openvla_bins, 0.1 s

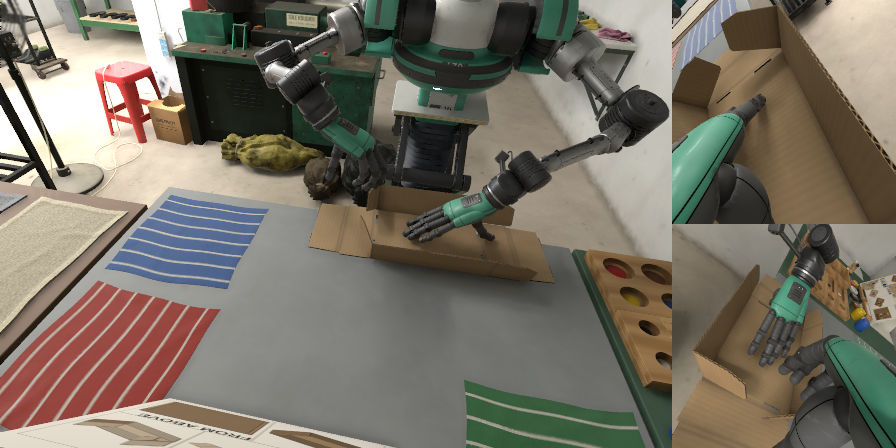R 44 -97 777, 3 78 63, 97 14 -21, 85, tips 14 -12 123, 21 90 128, 4 86 126, -13 72 121, -27 53 104. L 265 33 855, -2 77 63, 100 7 -6, 96, tips 11 37 105, 27 -145 95, -3 -154 101, -18 -145 97, -38 -124 85. Base. Camera 1357, 5 -76 -65

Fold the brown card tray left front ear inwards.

128 128 128 128 128 128 255 128 128 128 128 130 127 128 130 128 128 129 128 127 128 128 128 128 128 128 128 128 255 128 128 128 128 128 128 128 128 128 128 128 128 128 128 128 128 128 128
